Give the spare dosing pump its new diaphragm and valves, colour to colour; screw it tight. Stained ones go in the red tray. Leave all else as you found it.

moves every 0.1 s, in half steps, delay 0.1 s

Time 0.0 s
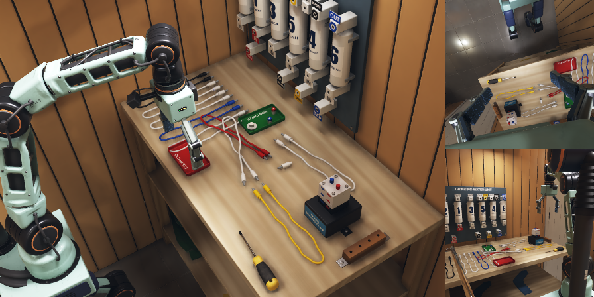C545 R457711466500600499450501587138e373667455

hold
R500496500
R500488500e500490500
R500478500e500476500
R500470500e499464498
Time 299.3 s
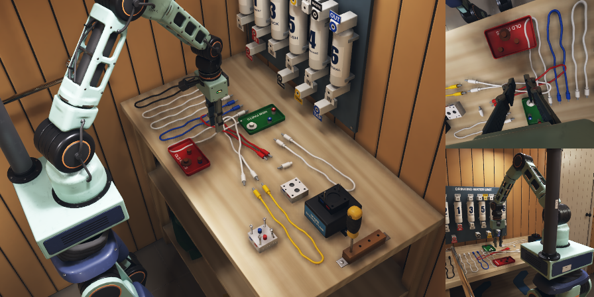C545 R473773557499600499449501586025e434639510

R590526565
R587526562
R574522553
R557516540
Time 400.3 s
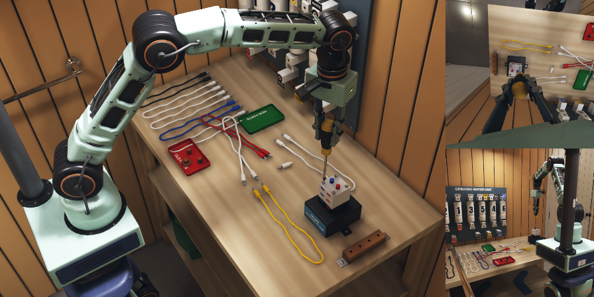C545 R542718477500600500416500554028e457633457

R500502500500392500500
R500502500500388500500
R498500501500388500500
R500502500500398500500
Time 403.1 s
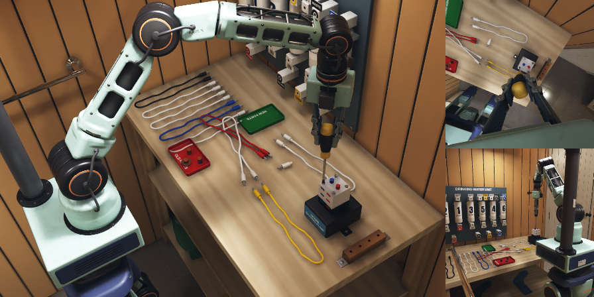C545 R541720477500600500587500451028e455636473

R501506502500566500500
hold
hold
R503506501500502500500
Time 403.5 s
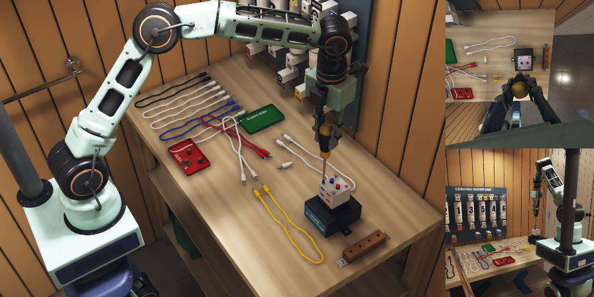C545 R541720477500600500570500428028e455637475

hold
hold
R500494500
R500484500499494498500
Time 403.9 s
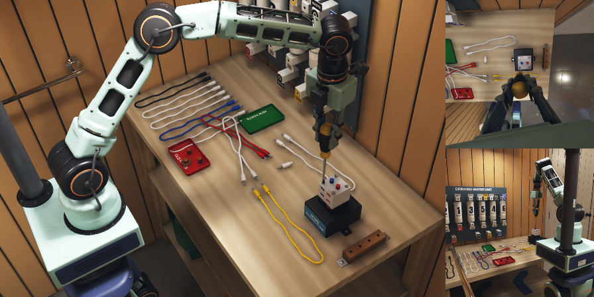C545 R542720478500600500569500428028e455637475

R500484500499454498500
R498492501502412499500
R500498500500394500500
R500500500500390500500
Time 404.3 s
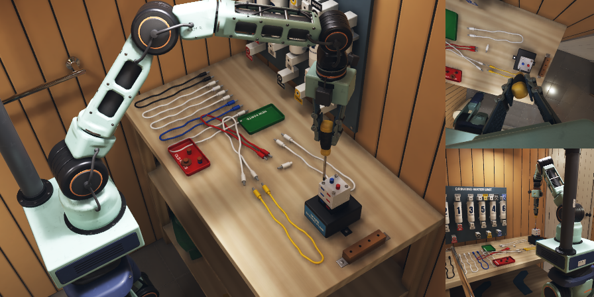C545 R541718477500600500597500475028e454635472

R500500500500390500500
R501500497502392499500
R501500497502392499500
R500500500500390500500
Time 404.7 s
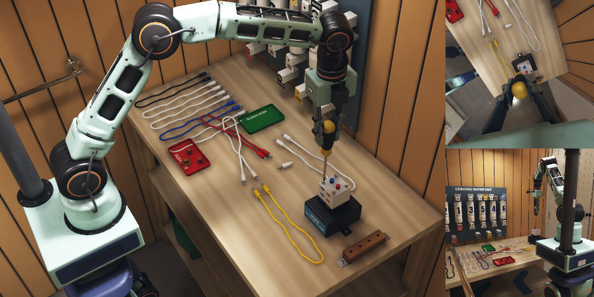C545 R542718477500600500584500555028e455634467

R498498501500390500500
R500498500500388500500
R500500500500390500500
R500500500499390498500
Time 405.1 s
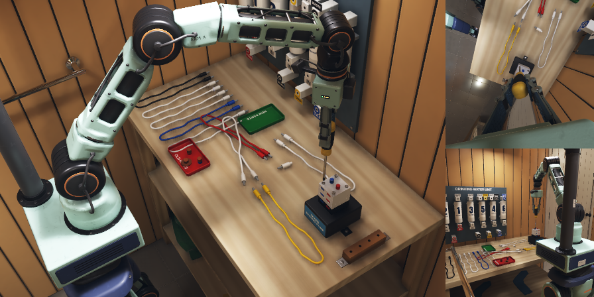C545 R541718477500600500515500599028e456634462

R500500500499390498500
R500498500500388500500
R502500499501388502500
R502500499500390500500
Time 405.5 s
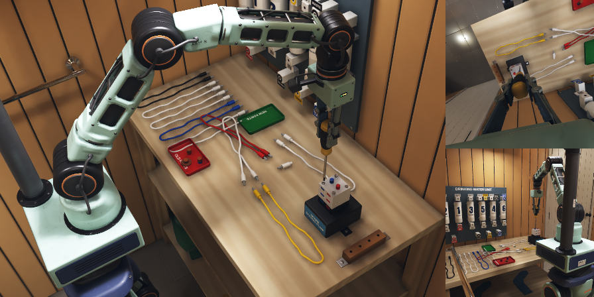C545 R542718477500600500436500577028e457633458

R500500500500392500500
R498500501500390500500
R500502500500390500500
R500502500500390500500
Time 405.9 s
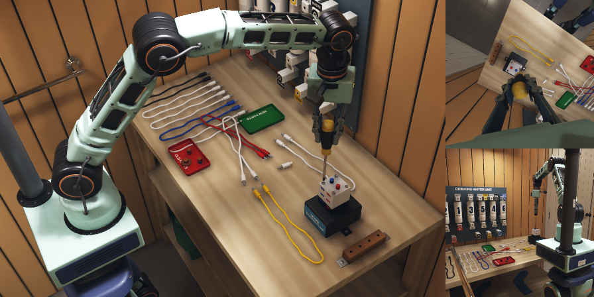C545 R542718477500600500401500516028e457633455

R498502501502390499500
R498502501502398499500
R500510500500436500500
R500516500500486500500
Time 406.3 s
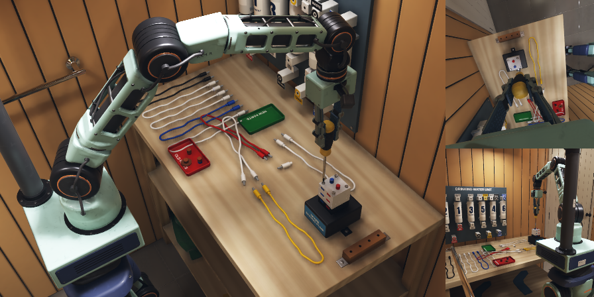C545 R542719477500600500420500441028e459634450

R501512502500542500500
R500508500500588500500
R501508502500610500500
R501508502500612500500
